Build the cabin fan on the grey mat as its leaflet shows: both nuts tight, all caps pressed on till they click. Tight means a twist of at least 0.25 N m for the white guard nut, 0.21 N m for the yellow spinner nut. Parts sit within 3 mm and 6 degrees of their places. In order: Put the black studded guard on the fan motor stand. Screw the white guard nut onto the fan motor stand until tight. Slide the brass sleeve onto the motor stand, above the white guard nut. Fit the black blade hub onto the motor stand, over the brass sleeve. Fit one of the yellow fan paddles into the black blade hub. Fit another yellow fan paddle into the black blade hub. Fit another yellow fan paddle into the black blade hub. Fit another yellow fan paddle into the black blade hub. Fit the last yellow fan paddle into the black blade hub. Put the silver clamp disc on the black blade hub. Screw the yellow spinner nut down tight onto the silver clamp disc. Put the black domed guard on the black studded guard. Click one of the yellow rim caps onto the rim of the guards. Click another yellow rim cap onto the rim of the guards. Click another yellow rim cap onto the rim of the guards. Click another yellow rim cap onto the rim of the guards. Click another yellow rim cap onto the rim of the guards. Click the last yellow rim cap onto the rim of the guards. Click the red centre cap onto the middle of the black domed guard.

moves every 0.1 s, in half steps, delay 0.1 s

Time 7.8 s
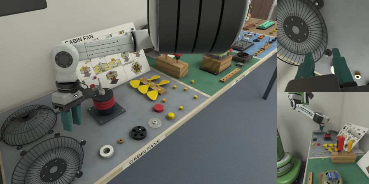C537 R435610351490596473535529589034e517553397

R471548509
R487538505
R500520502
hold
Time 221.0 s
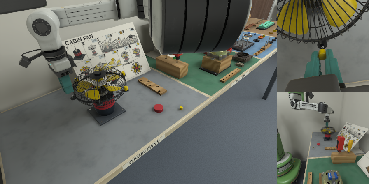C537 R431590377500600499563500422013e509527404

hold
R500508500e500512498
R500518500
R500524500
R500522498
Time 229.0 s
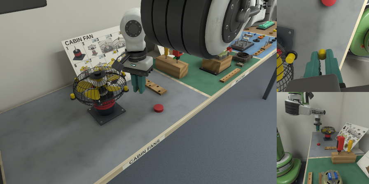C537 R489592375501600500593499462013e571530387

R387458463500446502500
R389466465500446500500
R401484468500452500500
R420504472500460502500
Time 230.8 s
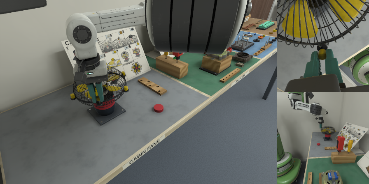C537 R460594366500600500599500515013e533532402

R500520500
R500518500
R500514500
R500508500
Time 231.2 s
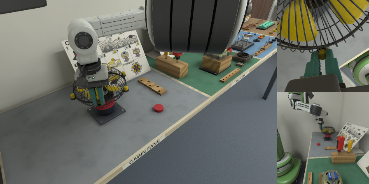C537 R460597366500600500599500515014e534533402

R500504500
R500500500
R500496500
R500494500
hold
hold
R500492500500500500511
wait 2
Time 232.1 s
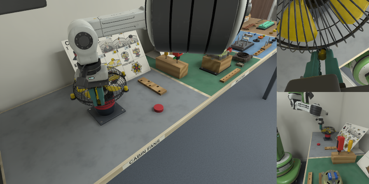C537 R460597366500600499599500515013e534533402

hold
hold
hold
R500494498
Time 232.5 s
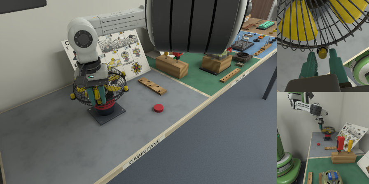C537 R459596366500600500599500515024e534533402

R500478498
R510464499500500500534
R528460497
R558472498
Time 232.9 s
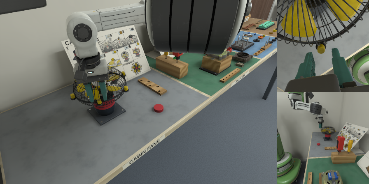C537 R462590365500600500599500515042e536529402

R595490499e605492470
R616508507e639500449
R623520518
R619526537
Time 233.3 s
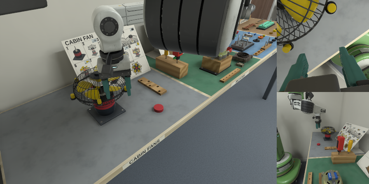C537 R484591367500600500599500515058e563527392

R611530557
R597536574
R584544584e575498427
R570560587
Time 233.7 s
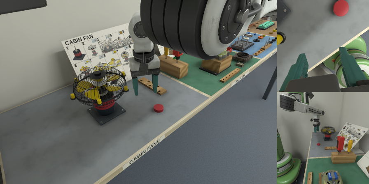C537 R505599382500600499599500515058e586524375

R553580577
R535592558502498500500
R517592532e495552491
R505578513e490552495
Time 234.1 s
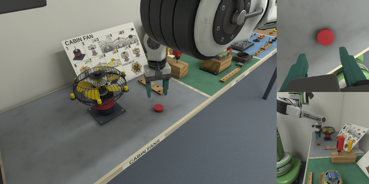C537 R513617394500600500599500516058e588532370

R500558502
R500534500
R498514498
R498502500
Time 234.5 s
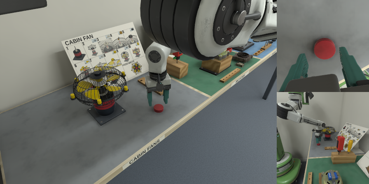C537 R513625394500600500599500516058e587538370

hold
hold
R504514500
R506528501
R506534499
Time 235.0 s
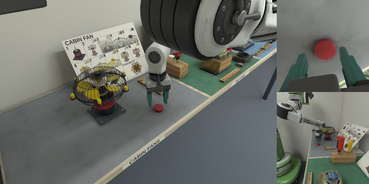C537 R513627394500600500599500516058e587539369

R502530498500500500472
R500520500
hold
hold
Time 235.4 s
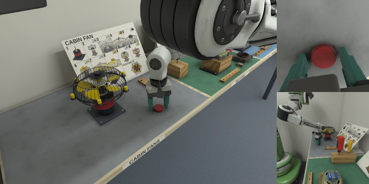C537 R514632395500600500599500516058e586541369

R500500500
hold
hold
hold
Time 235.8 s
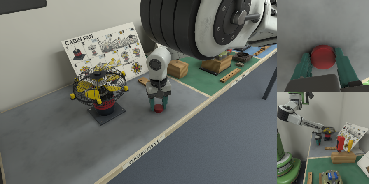C537 R514632395500600500599500516043e586541369

hold
R500484500
R500462500e508482499
R498430500e512464501
R492404499e509448507
